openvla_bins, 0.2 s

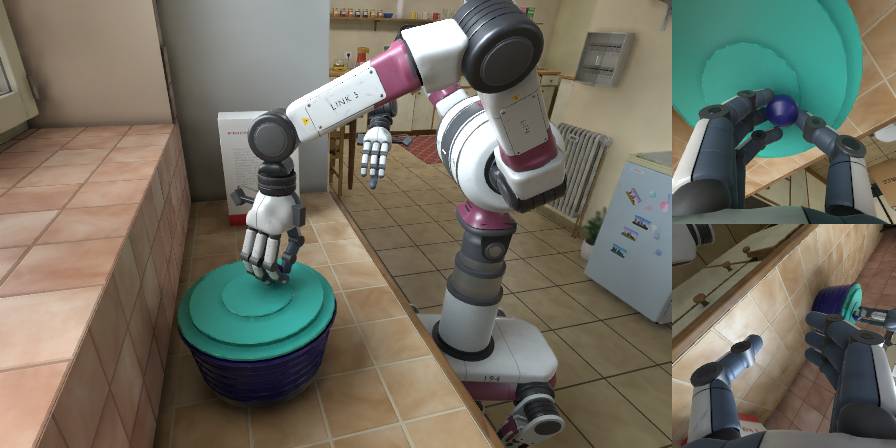R 101 -126 1043, -15 93 -34, -10 -36 -93, 47, tips 0 -33 145, 23 31 147, 0 31 147, -23 31 147. L -101 80 667, -6 91 41, 57 -31 76, 26, tips 0 20 144, 23 -19 146, 0 -23 147, -23 -7 142. Camera 567, 2 -89 -46

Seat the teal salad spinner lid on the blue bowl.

128 128 128 128 128 128 94 128 128 128 128 128 128 128 128 128 128 128 128 128 132 130 128 128 128 22 128 128 128 128 128 128 128 128 128 128 128 128
